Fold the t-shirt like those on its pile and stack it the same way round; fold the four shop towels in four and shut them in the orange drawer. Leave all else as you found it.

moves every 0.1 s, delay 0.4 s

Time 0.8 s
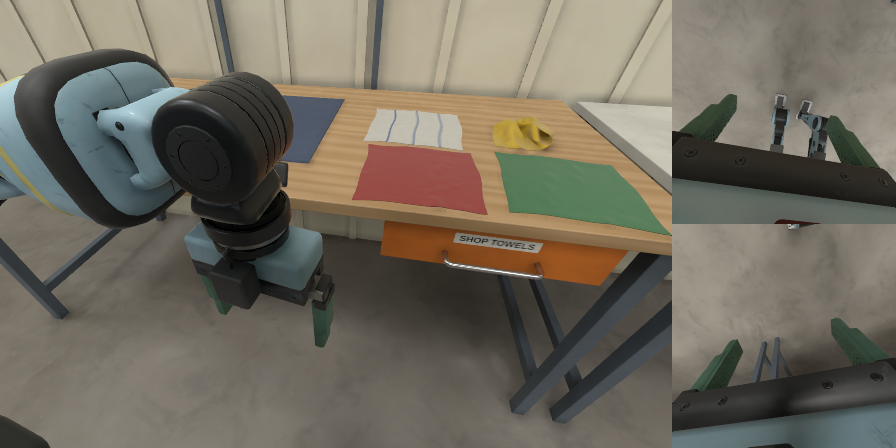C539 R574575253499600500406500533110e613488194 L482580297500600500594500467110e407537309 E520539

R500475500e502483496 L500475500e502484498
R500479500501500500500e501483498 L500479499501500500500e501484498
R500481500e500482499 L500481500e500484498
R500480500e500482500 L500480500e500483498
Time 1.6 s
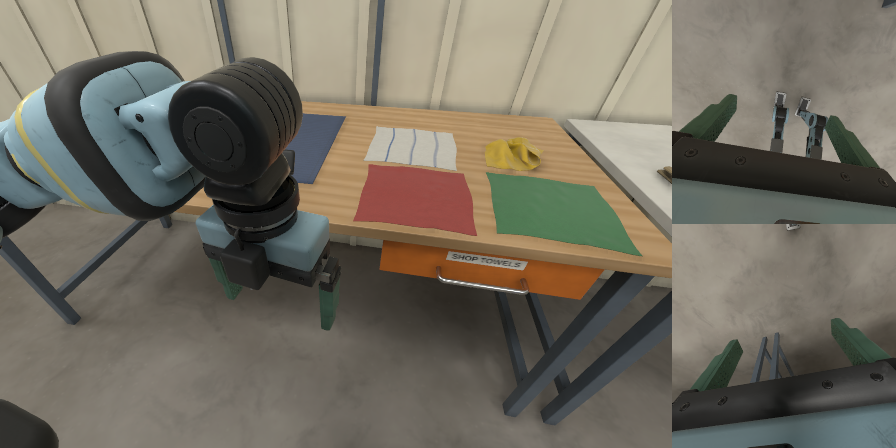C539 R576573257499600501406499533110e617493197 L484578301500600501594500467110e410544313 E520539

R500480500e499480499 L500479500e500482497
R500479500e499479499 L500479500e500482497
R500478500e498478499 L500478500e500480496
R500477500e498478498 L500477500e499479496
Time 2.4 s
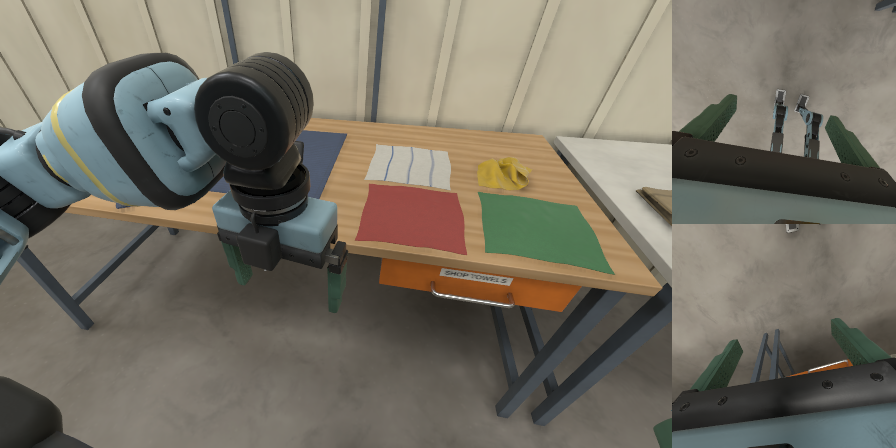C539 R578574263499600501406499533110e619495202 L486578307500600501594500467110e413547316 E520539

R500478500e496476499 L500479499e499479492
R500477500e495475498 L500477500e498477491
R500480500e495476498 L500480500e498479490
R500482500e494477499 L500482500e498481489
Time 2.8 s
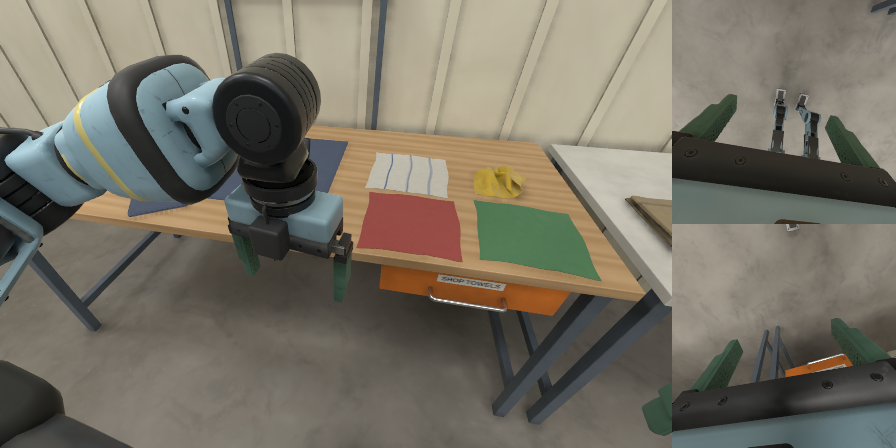C539 R579575267500600502406500533110e619496205 L487580312500600502594501466110e414548318 E520539

R500484500499500500500e493478499 L500484500e498482488
R500488500e493481501 L500488500499500500500e498485487
R501494500499500501500e496488501 L500495500e500493490
R501499501e499496502 L500499501499500500500e501501495
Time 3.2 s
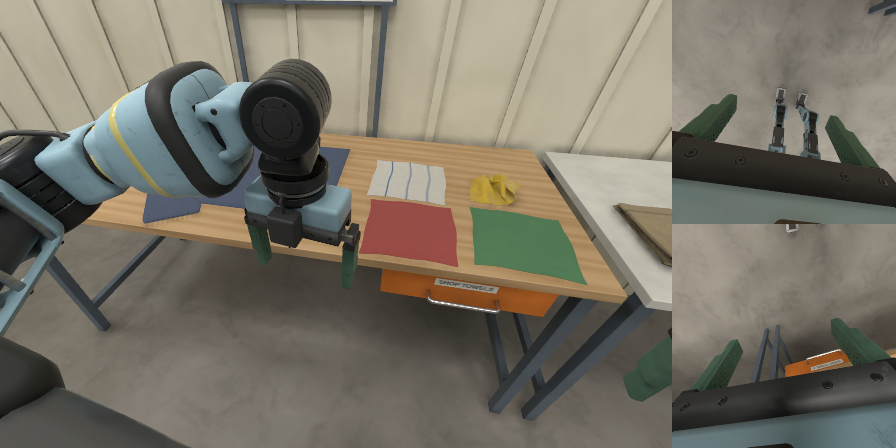C539 R582577274500600502406500533110e620496211 L489582318500600502594501466110e416549321 E520539

R500503500499500500500e501502503 L500503501
R500499501 L500499500500500500500
hold
hold
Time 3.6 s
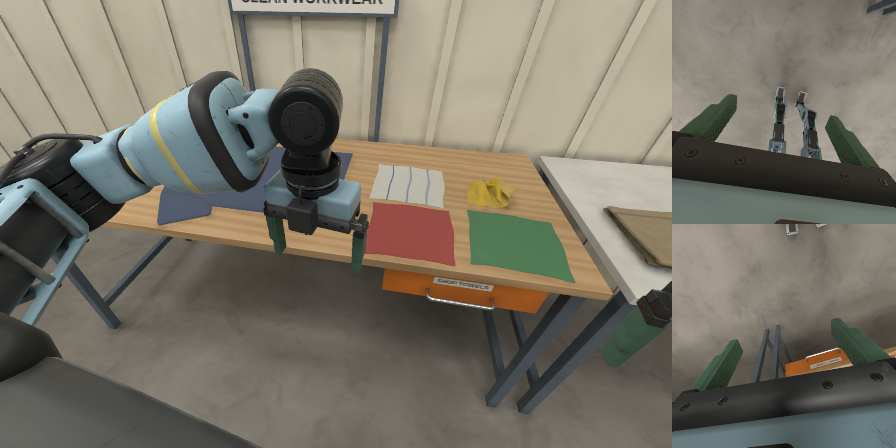C539 R585581284499600500406499533110e621497221 L493586328500600500594500466110e419552326 E520539

hold
E490499
L500499501 E466496
E433493
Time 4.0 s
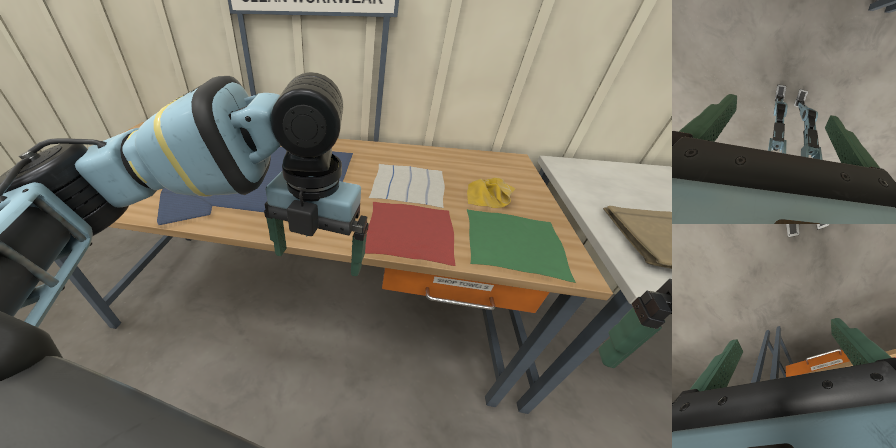C539 R585582284500600499406500533110e621498222 L493587328500600499594500466110e419554325 E520539

E401490
E381488
E377487
E390488
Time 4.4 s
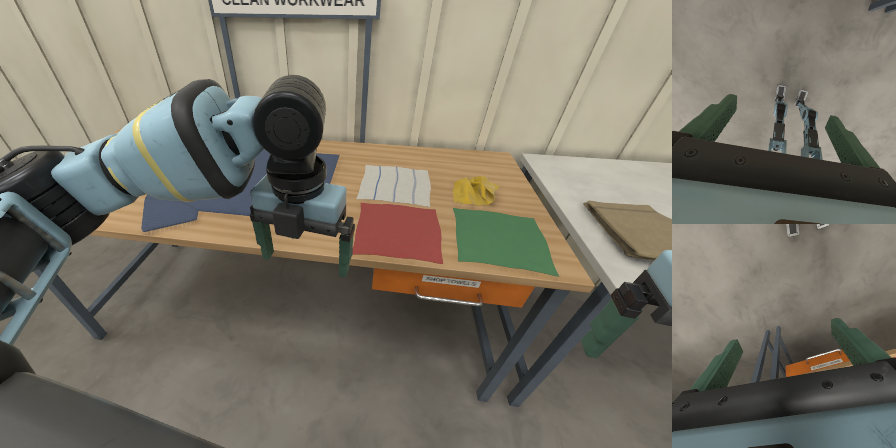C539 R582582287500600499404500529110e621498227 L488587327500600499596500471110e415554322 E517539

E419491
hold
hold
hold
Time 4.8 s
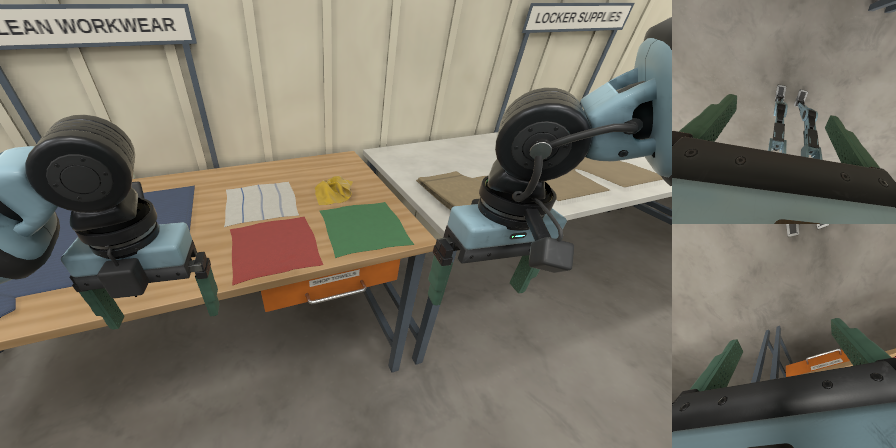C536 R541583320500600499403500476110e604499287 L439588307500600499597500523110e379555265 E487536

hold
hold
hold
hold
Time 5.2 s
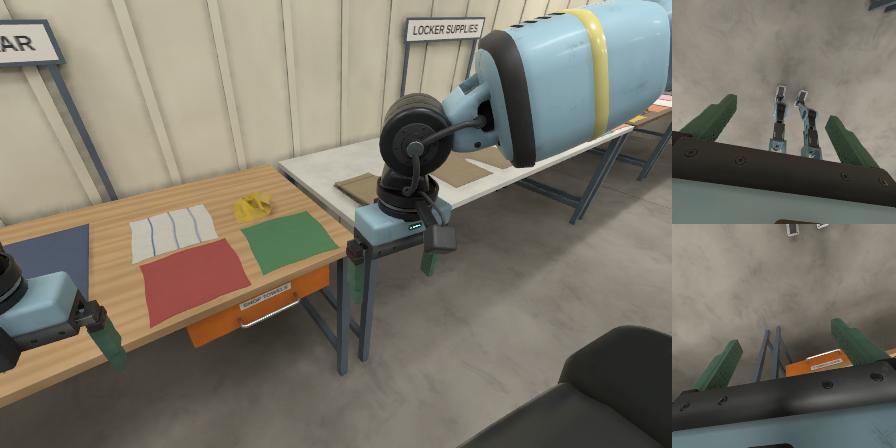C534 R520584326500600499410500456110e589499308 L423588292500600499590500543110e373555238 E474534

R510511502e512514506 L489510489e490495482
R519523504e521524509 L478520478e482499466
R523528504 L473524473e482507460
R522527504 L473524473
R522526504 L473523473
R523527505 L474524473
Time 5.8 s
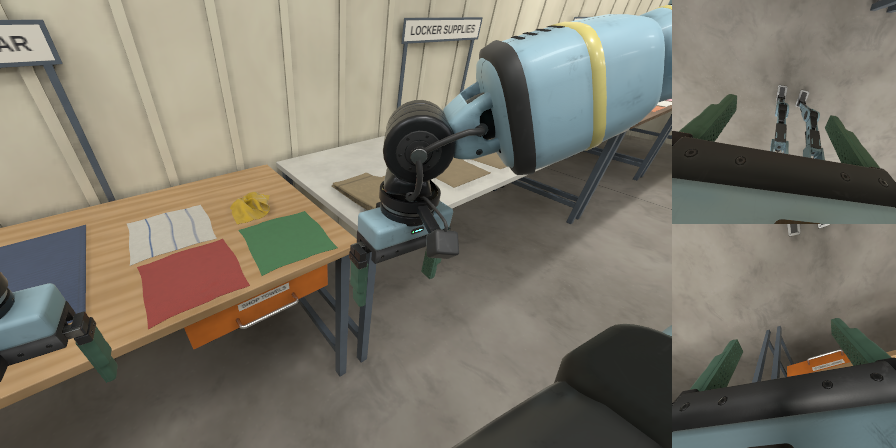C534 R522587327500600499410500456110e591502309 L420592288500600499590500544110e372555235 E474534

R523527505 L473524474
R523527505 L473524474500499500500
R522527505 L473524474
R522527505 L474524473
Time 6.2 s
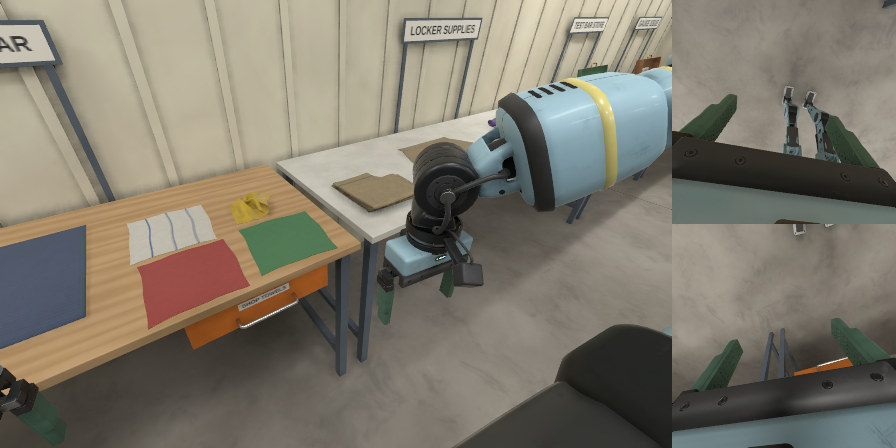C534 R532599329500600499410499456110e599510311 L408602276500600500590500543110e365558217 E474534

R522527505 L474524473500500501500
R522527505 L473524474
R523527504 L473524474
R521525504 L475522475
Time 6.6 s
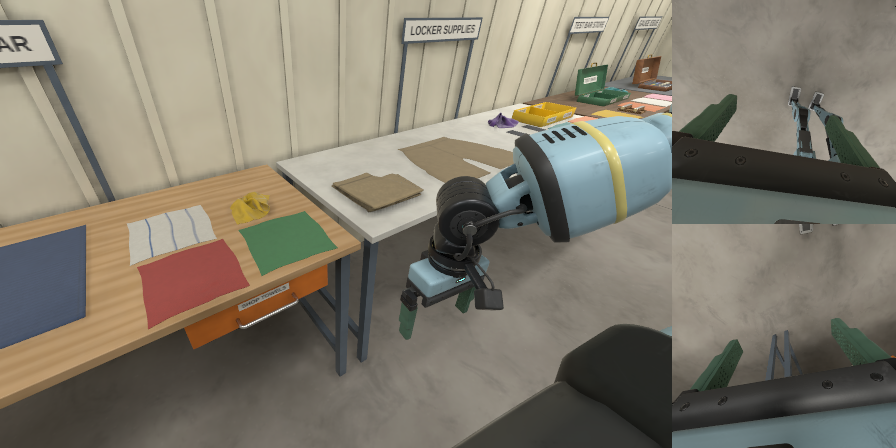C534 R542611332499600499410499456110e606518311 L397613265501600500590500544110e362561198 E474534

R513515503 L485513484
L495504495
hold
R499500500500500499500
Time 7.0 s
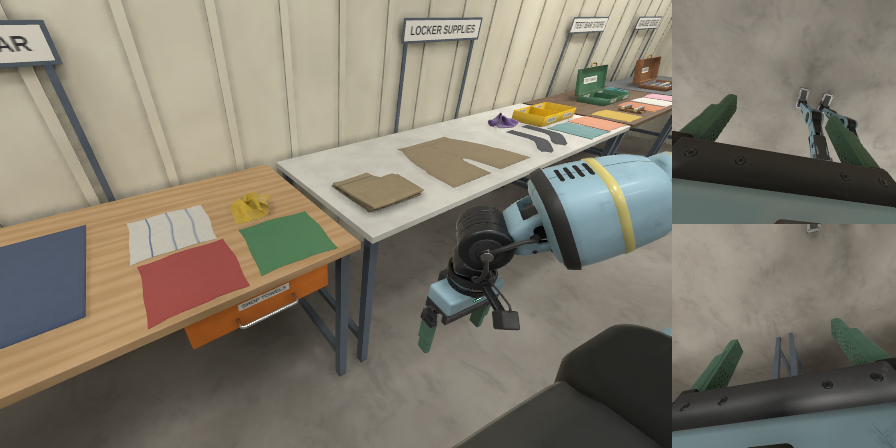C534 R552623334499600499410499456110e612526310 L385624253500600500590500544110e364560182 E474534

hold
hold
hold
B500501500
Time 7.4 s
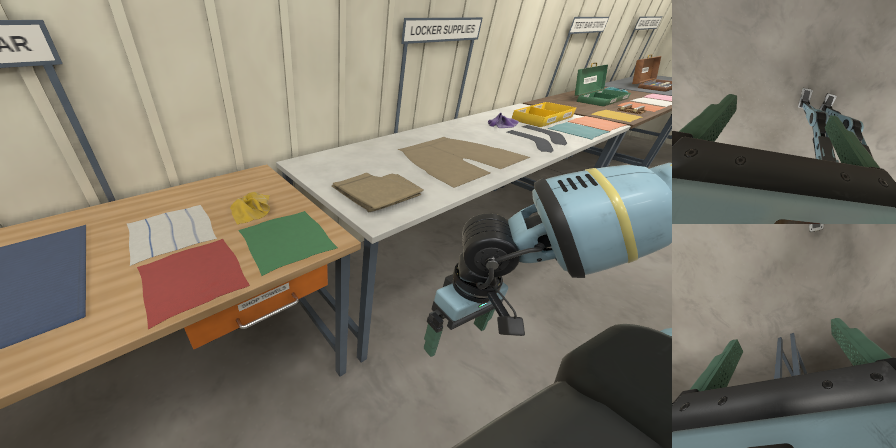C534 R554626334499600500410499456110e614529309 L383626250500600500590500544110e365559177 E474534

B501503500
B503506501
B504508501
B504510501
B505512502
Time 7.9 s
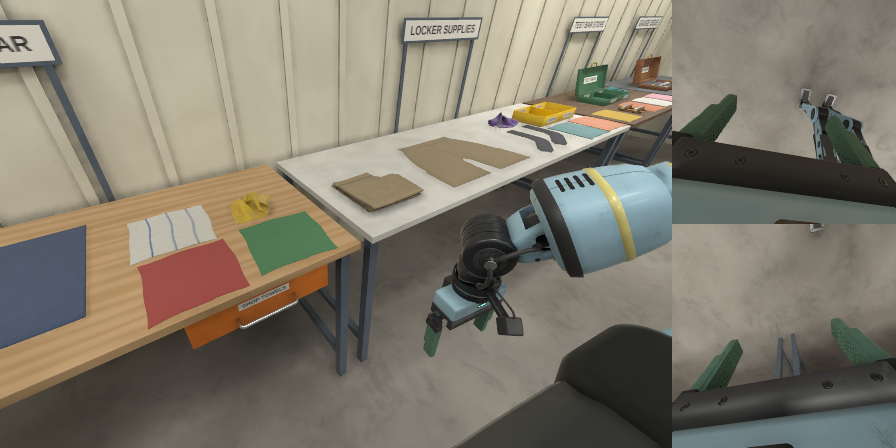C534 R554626334500600500410500456110e613528309 L383626250500600500590500544110e364559177 E474534

B506515502
B507517502
B508519503
B509521503
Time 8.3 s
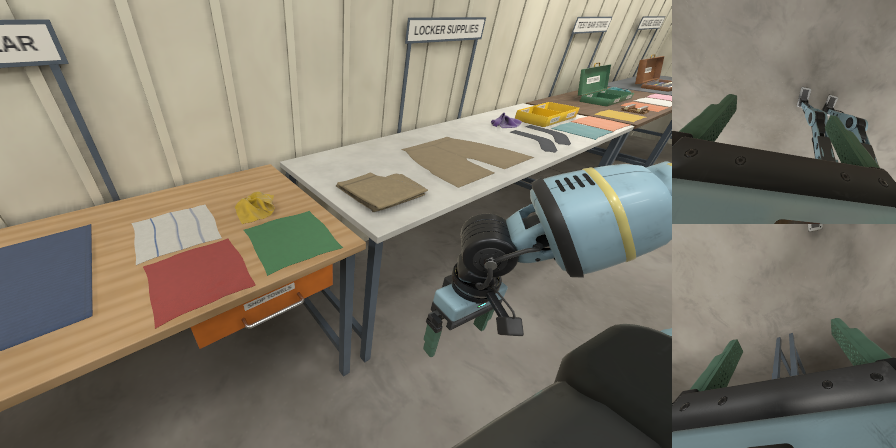C534 R554626334500600500410500456110e614528309 L383626250500600500590500544110e365559177 E474534

B510523503
B511524503
B511526503
B512528504
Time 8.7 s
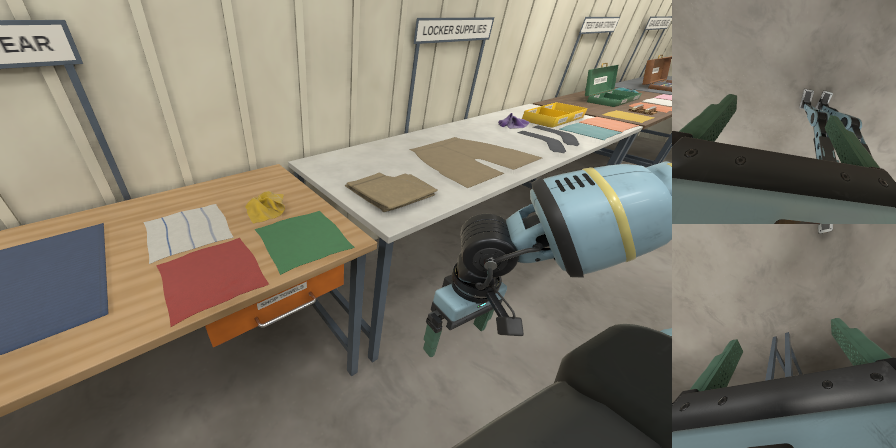C534 R554626334500600500410500456110e615528309 L383626251500600500590500544110e366559177 E474534

B512530504
B513531504
B514533504
B514534505
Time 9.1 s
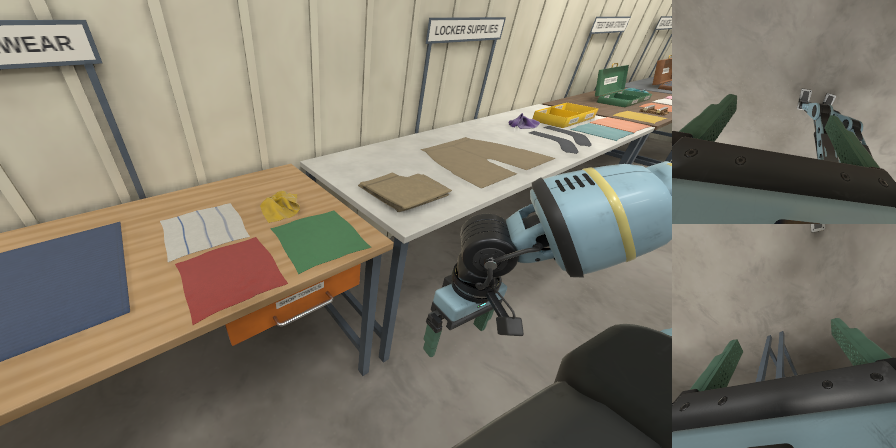C534 R554626334500600500410500456110e615528309 L383626250500600500590500544110e366559177 E474534

B515535505
B515536505
B516537505
B516538505
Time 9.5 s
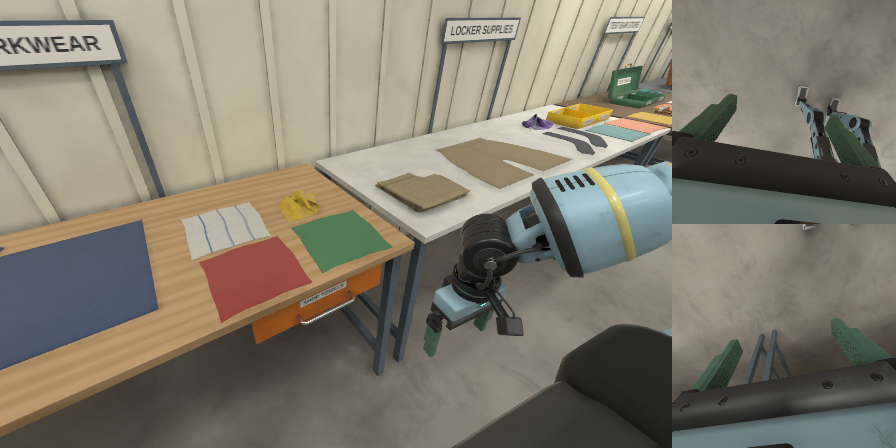C534 R554626334500600500410500456110e615528309 L383626251500600500590500544110e366559177 E474534

B516538505
B516539505
B517540505
B517540505
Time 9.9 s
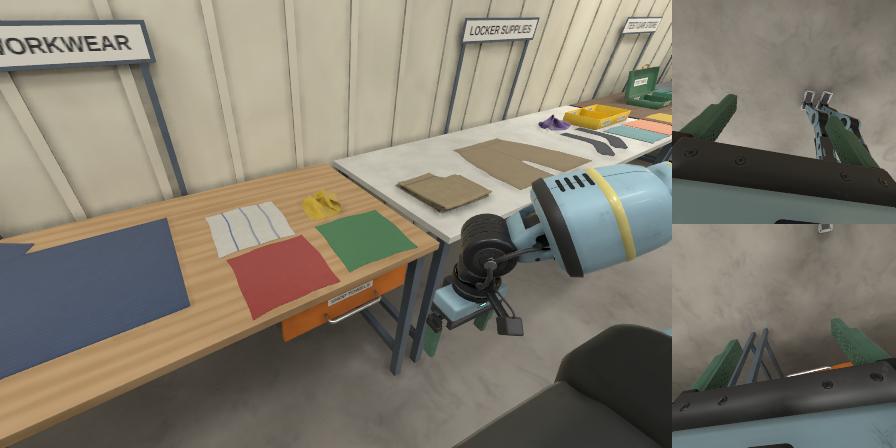C534 R554626334500600500410500456110e616528309 L383626251500600500590500544110e367559177 E474534

B517540505
B517540505
B517540505
B516539506
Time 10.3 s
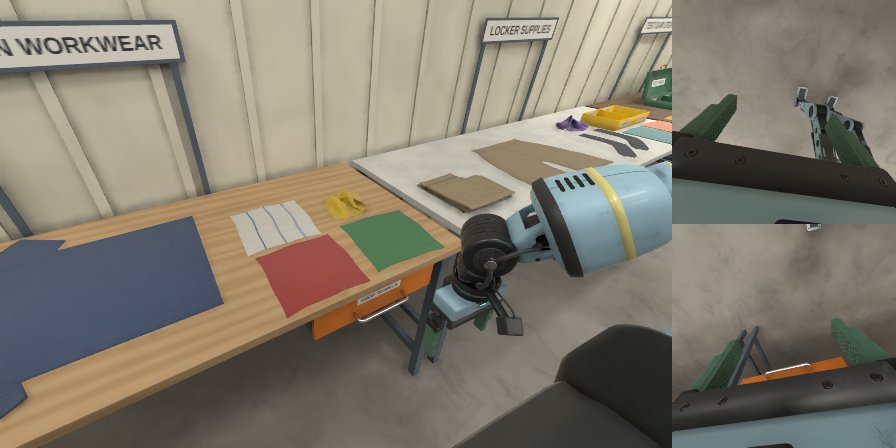C534 R554626334500600500410500456110e616528309 L383626251500600500590500544110e367559177 E474534

B516539506
B516539505
B516538505
B516537505
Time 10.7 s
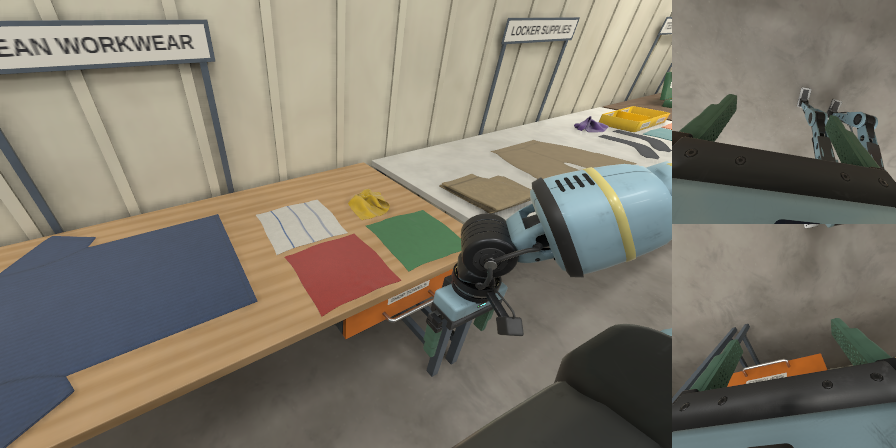C534 R554626334500600500410500456110e616528309 L383626251500600500590500544110e367559177 E474534

B516536505
B515535504
B514534504
B514533504
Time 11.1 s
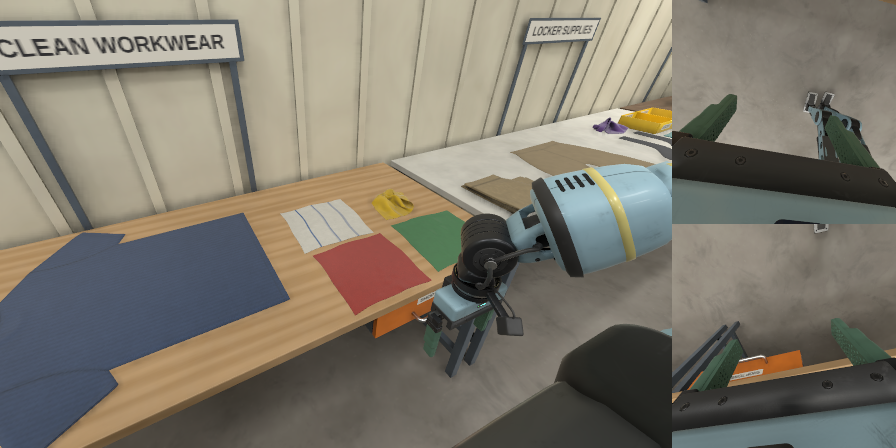C534 R554626334500600500410500456110e616528309 L383626251500600500590500544110e367559177 E474534

B514532504
B513530504
B512528504
B511527504
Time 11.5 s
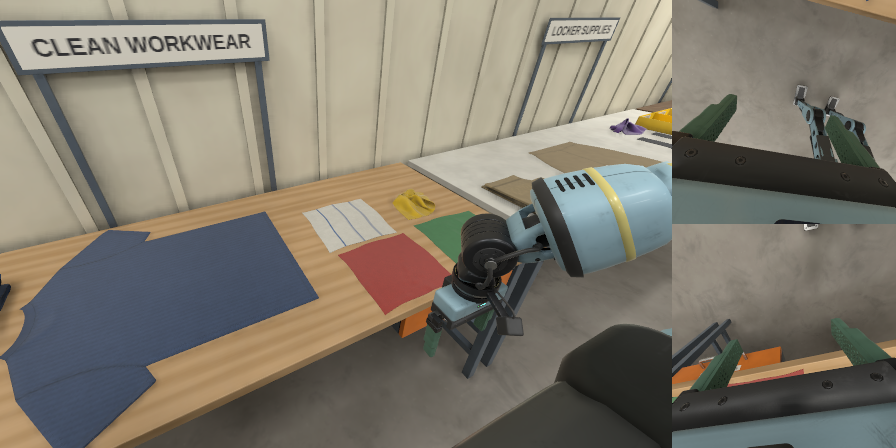C534 R554626334500600500410500456110e616528309 L383626251500600500590500544110e366559177 E474534

B510525504
B510523503
B509521502
B508519502
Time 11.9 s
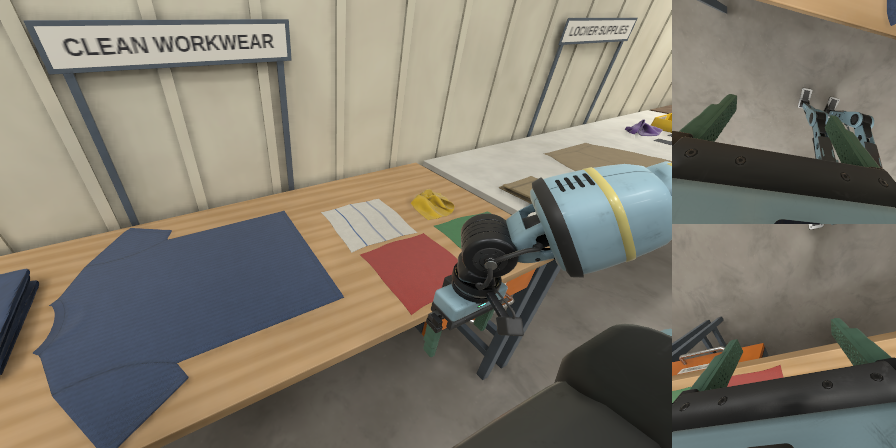C534 R554626334500600500410500456110e615528309 L383626251500600500590500544110e366559177 E474534

R501500500 B507517503
B507515502
B506513502
B504511501
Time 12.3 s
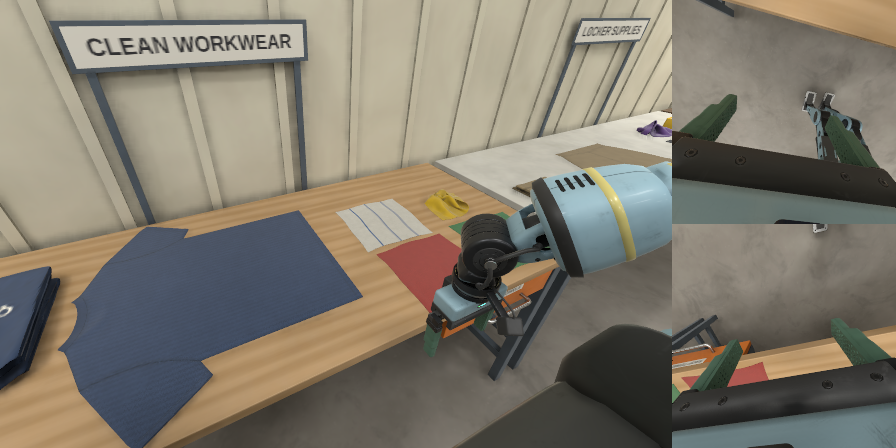C534 R554626334500600500410500456110e615528309 L383626251500600500590500544110e366559177 E474534

B503509501
B503506501
B502504501
hold
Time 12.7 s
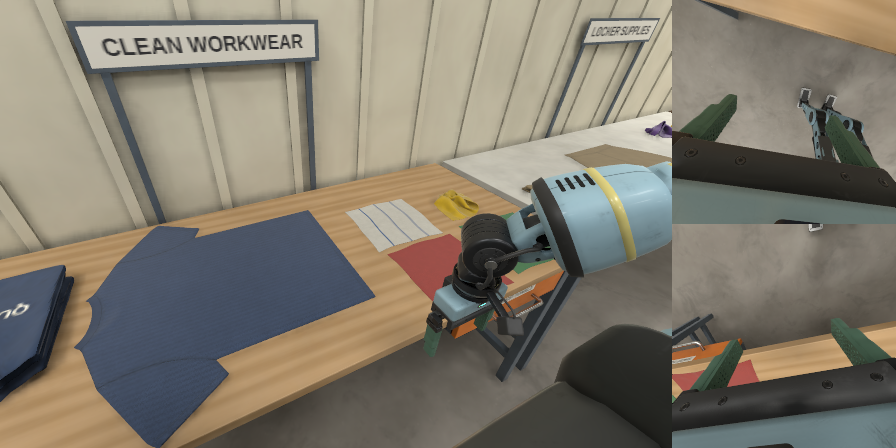C534 R554626334500600500410500456110e614528309 L383626251500600500590500544110e365559177 E474534

hold
hold
E507502
E529508
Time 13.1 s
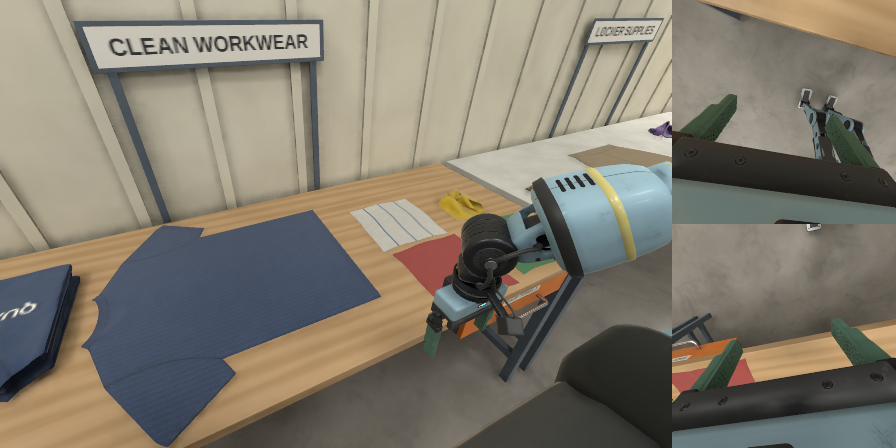C534 R554626334500600500410500456110e614528309 L383626251500600500590500544110e365559177 E474534

E561516
E591523
E606526
E601525
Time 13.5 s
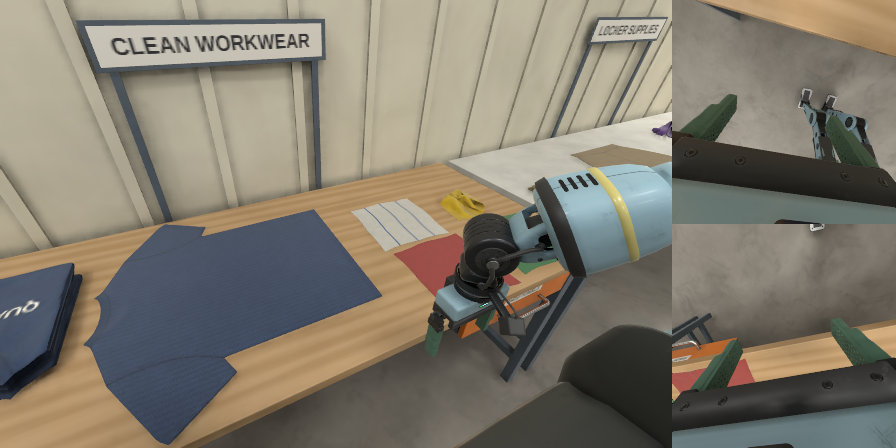C535 R555625333500600500409500458110e615528308 L383626252500600500590500543110e364559179 E475535

E576519
hold
hold
hold
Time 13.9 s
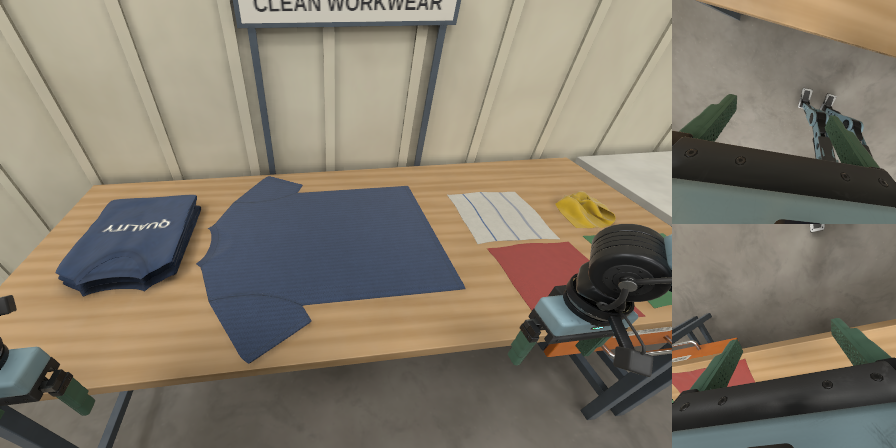C540 R591623306500600500400500494110e637526261 L401623294500600500600500507110e356557233 E497540

hold
hold
hold
hold
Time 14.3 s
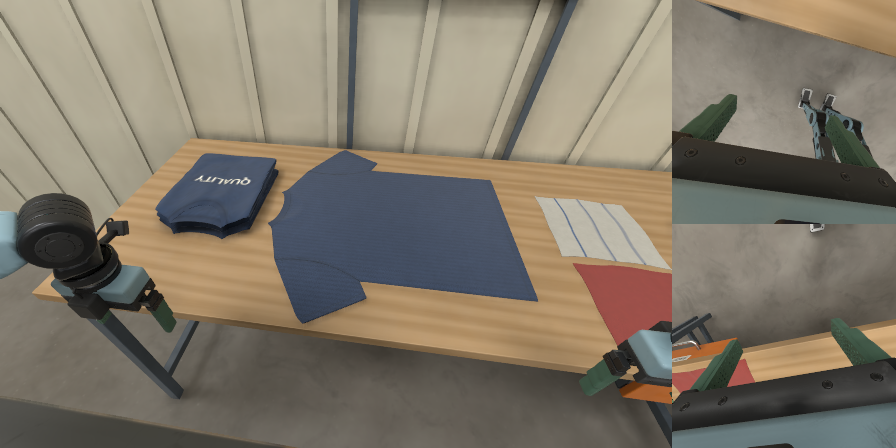C543 R605622287500600500401500514110e641525233 L417622313500600500599500486110e360556263 E508543

R500503500 L500503500
R500511499499500500500e501508505 L500511499499500500500e500511502
R500520498498500500500e504519506 L500521498498500500500e499522504
R499527498498500500500e507530503 L500527497498500500500e498527504
R499525501e507533499 L499525500e498525502
R500524501e507533497 L499524500e498523502
R500523501e506533495 L500522501e499521502
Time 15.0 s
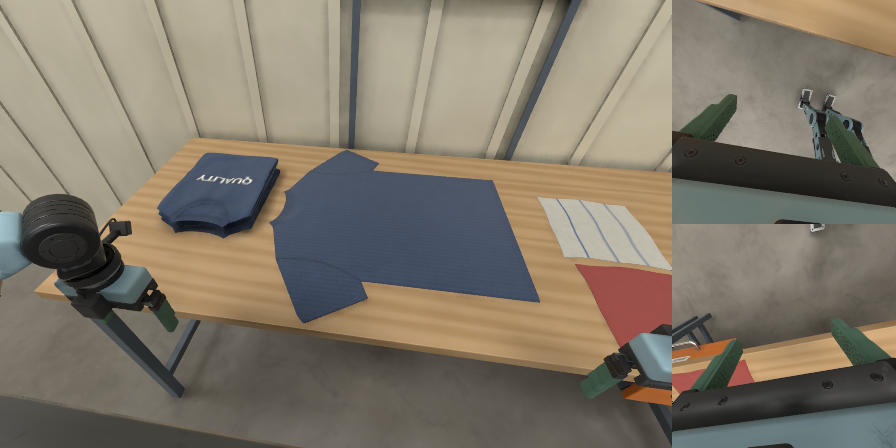C543 R605623286500600499401500514110e640525233 L417623313500600499599500486110e360557262 E508543

R500521501501500500500e505533493 L500520502501500500500e499520501
R500518502e505533491 L500518502e499519500
R500513501501500500500e504530491 L500514501501500500500e499516500
R500506501501500500500e502521491 L501506501502500500500e499510499
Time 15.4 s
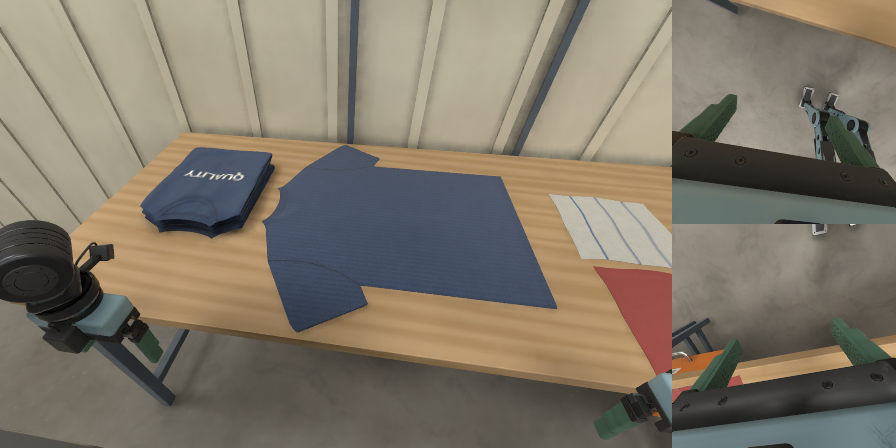C543 R603623273500600497401500514110e642527222 L415624300500600497599500486110e358556252 E508543

Re501509495
hold
L500500501
hold
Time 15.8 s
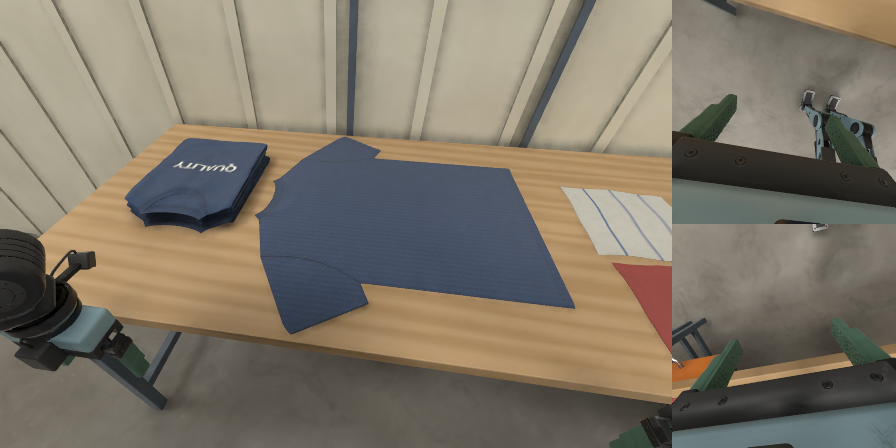C543 R602620267500600499401500514110e643530212 L414620294500600499599500486110e356553246 E508543

hold
R501500507500502500460 L507501503500504500460
R501500516500504500460 L515501507500508500460
R502501525500506500460 L523501511499512500460
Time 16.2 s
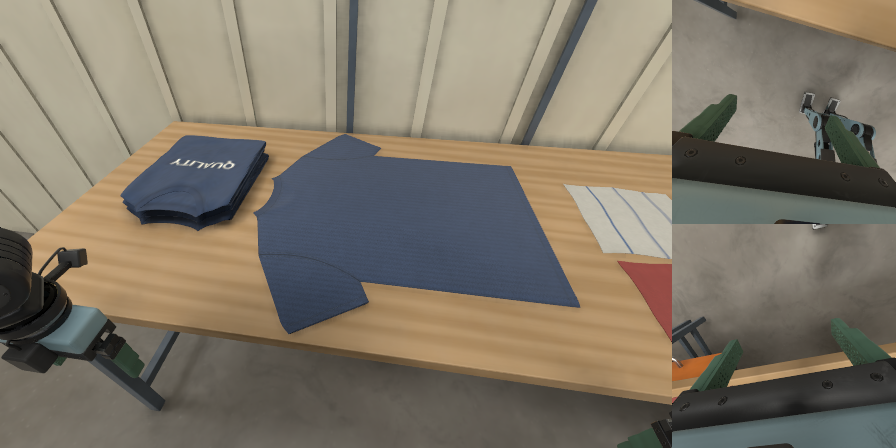C543 R602617266500600499401500514110e643530210 L414617293500600500599500486110e356551245 E508543

R502500531500507500460 L528501514499516500460
R502500534501508500470 L531500515500518500470
R502500533501508500500 L531500514500518500500
R501500531500508500500 L529501513500517500500
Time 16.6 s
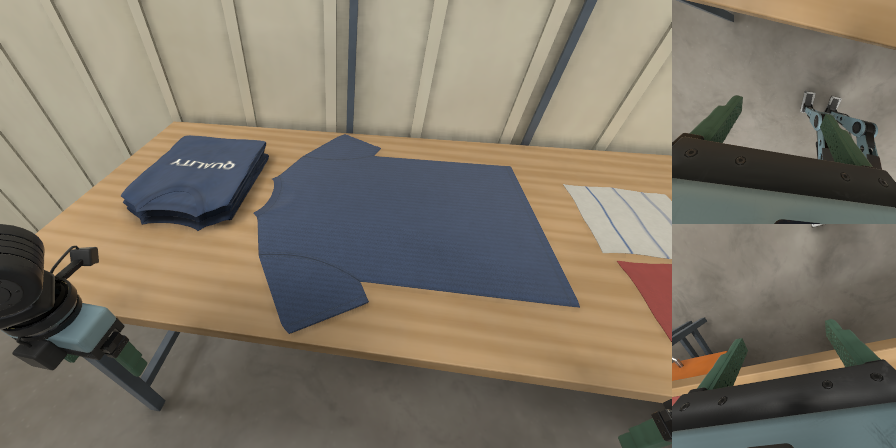C543 R603617270500600499401500517090e642528214 L417618295500600500598500480090e357556248 E508543

R501500530500507500500 L528501513500517500500
R502501529501507500500 L527501513500518500500
R503501528501508500500 L527501512500518500500e521506525
R502500527500508500500 L526500511500518500500e518497524
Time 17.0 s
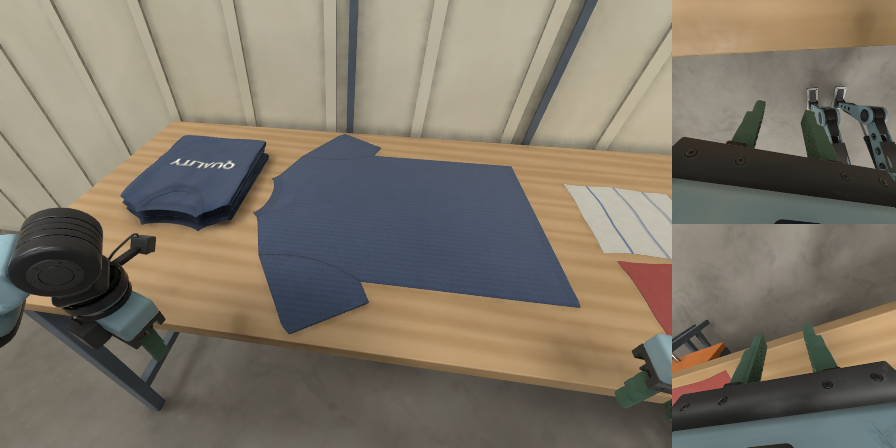C543 R603618284500600500404500528046e638522228 L430618301500600500590500456046e366573261 E508543

R501500526500508500500 L525500512500518500500e517495523
R501500525501508500500 L524501511500517500500e518499520
R502501524501508500500 L523501510500517500500e519503517
R502500524501508500500 L522500510500518499500e517500516
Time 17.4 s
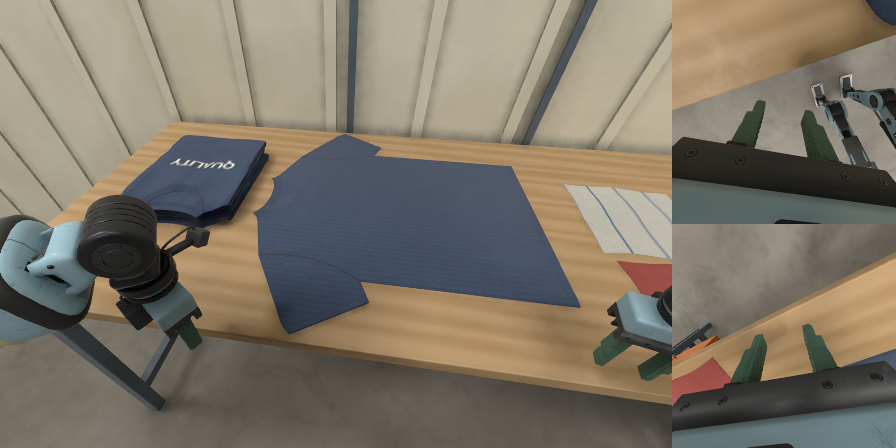C543 R604618297500600500408500539046e633520240 L442618307500600500574500433046e376579272 E508543

R502501522500508500500 L521501510500518499500e515494517
R501501521500508500500 L520501509500517500500e516494516
R501500520500507500500 L519500509500517500500
R502500519500507499500 L518500508500518500500
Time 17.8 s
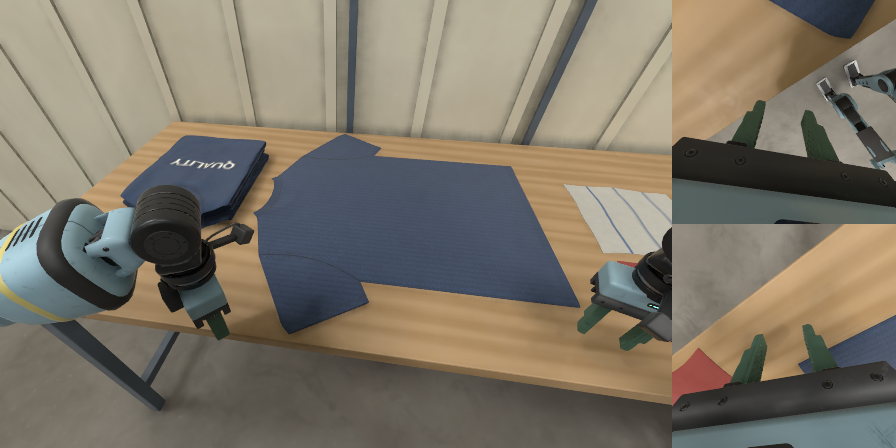C543 R604618308500600500414500550046e629520248 L453618312499600500554500416046e384579282 E508543

R502501518500508499500e495508510 L518501507500518500500
R501501517501508500500e498513509 L517501507500518500500
R502502515501508500500 L516501507500517500500
R502501515501508500500 L515501506500517499500
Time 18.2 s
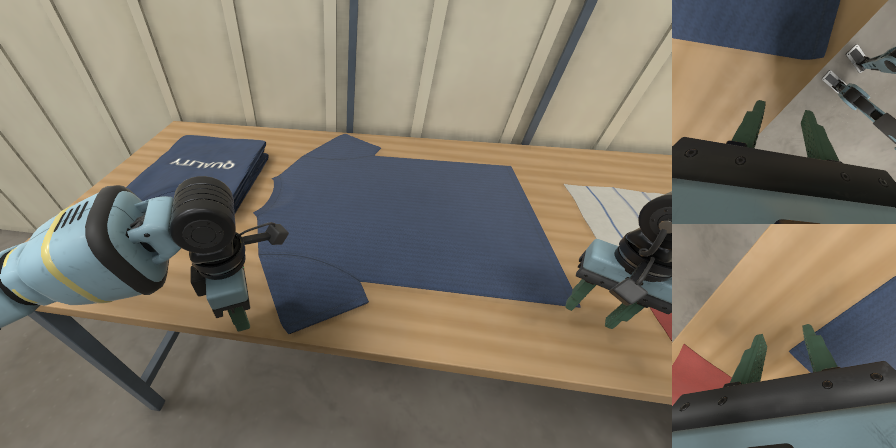C543 R605618318500600500420500560046e624522255 L462618316500600499529500404046e391577288 E508543

R501500515500508500500 L514500506501518499500
R501501513500508500500 L512501505500518500500
R501502512500507500500e497509506 L512502504500517500500
R503507514500506500500e497515509 L515507505500514500500
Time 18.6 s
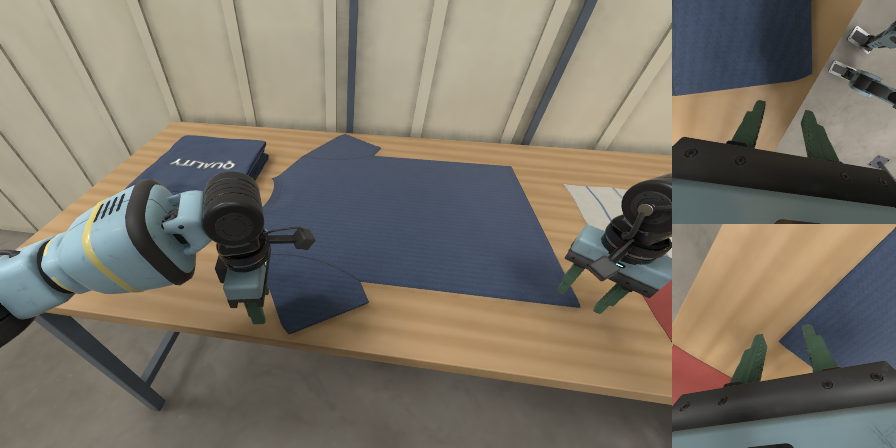C543 R605619325500600500428500570046e622526260 L469619319499600499502499400046e398577293 E508543

R504513517500504500500e493518512 L518513506500510500500e509502504
R502518515500502500500 L516517506e515507503
R501517510 L511517504e511509500
R500512504 L506512501500500500500
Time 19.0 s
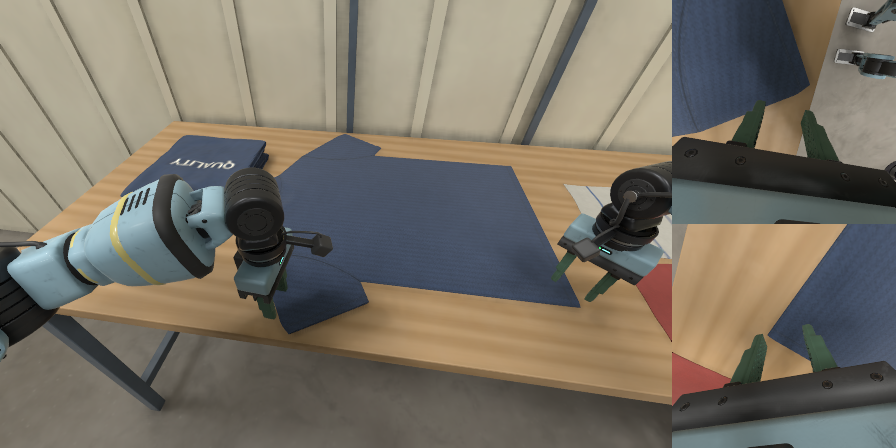C543 R606619331500600500437500578046e619529264 L475619322500600499475499403046e404576296 E508543

hold
hold
hold
R501501500 L500502499
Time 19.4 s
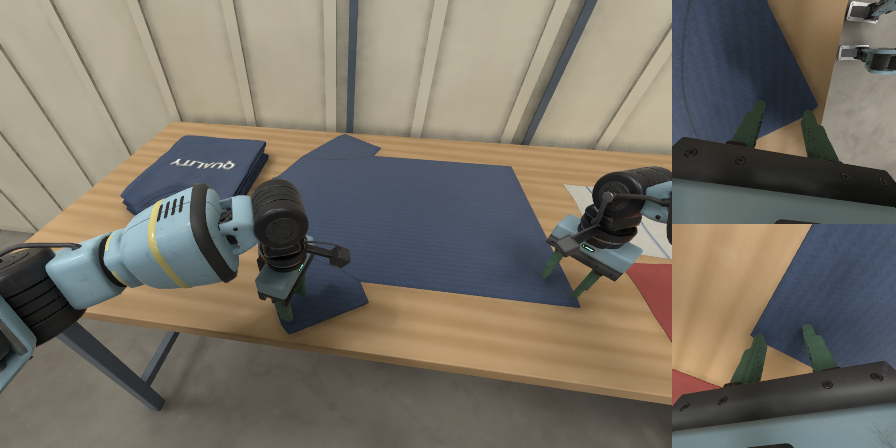C543 R607626337500600499440500580046e616536269 L481626324500600499467499406046e410579297 E508543

R502505498 L502506498
R502509495 L503510496501500500500
R501508496 L503509497
R500505498 L501505499
